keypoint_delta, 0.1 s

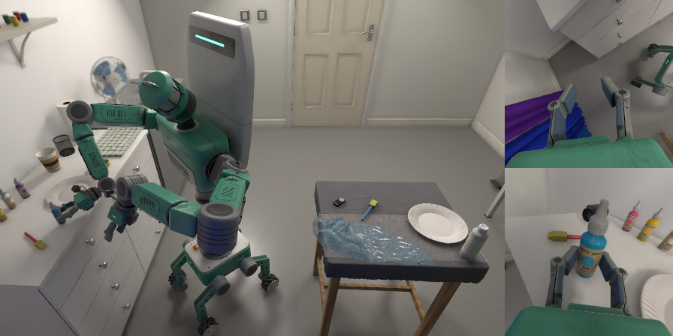R -847 882 898, -75 19 -63, -64 2 77, 33. L -496 765 685, -50 86 -7, 33 27 90, 42. Base. Camera 1009, -3 60 80, 100 4 0

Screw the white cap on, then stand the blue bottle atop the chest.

R499505500480500525522499475 L500500500 B500500500
